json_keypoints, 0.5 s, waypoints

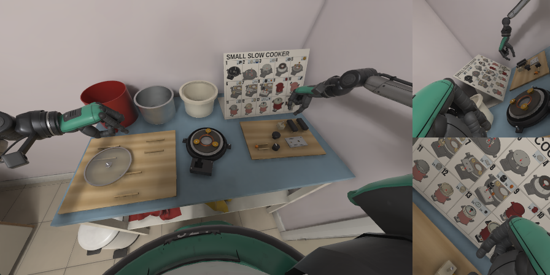R 504 -463 120, 0 0 -100, 99 16 0, 11, tips 15 28 125, 15 65 126, 6 44 74, -10 40 66, -21 39 59. L 418 191 189, 18 -54 -82, -26 78 -57, 0, tips 21 -44 80, 18 -48 124, 6 -43 74, -10 -40 66, -22 -39 60. Base. Head -9 48. Camera 102 -12 513, 61 -10 -79, -16 -99 1
{"right": {"points": [503.4, -464.0, 239.6, 488.2, -466.0, 119.5, 519.2, -460.8, 119.6], "thumb": [14.9, 27.6, 124.6], "index": [15.2, 64.5, 125.5], "middle": [6.1, 43.6, 74.2], "ring": [-9.8, 40.1, 66.2], "little": [-21.1, 39.0, 59.3]}, "left": {"points": [396.2, 255.7, 287.4, 415.7, 199.0, 183.0, 421.0, 183.4, 194.3], "thumb": [20.8, -44.2, 80.3], "index": [17.6, -47.5, 124.5], "middle": [5.9, -43.2, 74.5], "ring": [-9.7, -40.2, 65.8], "little": [-22.4, -39.0, 59.8]}, "base": [0.0, 0.0, 0.000], "head": [-0.158, 0.846]}

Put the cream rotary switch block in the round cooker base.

{"right": {"points": [504.3, -464.1, 238.9, 492.0, -465.6, 118.9, 517.2, -461.4, 119.0], "thumb": [15.1, 32.7, 123.1], "index": [15.1, 59.2, 124.1], "middle": [6.1, 43.6, 73.2], "ring": [-9.9, 40.1, 64.7], "little": [-20.9, 39.0, 58.3]}, "left": {"points": [396.1, 255.7, 287.3, 415.6, 199.0, 182.9, 420.8, 183.4, 194.2], "thumb": [20.7, -44.3, 80.3], "index": [17.5, -47.5, 124.4], "middle": [6.7, -43.0, 74.4], "ring": [-9.7, -40.2, 65.7], "little": [-22.4, -39.0, 59.7]}, "base": [-0.5, 0.0, 0.000]}
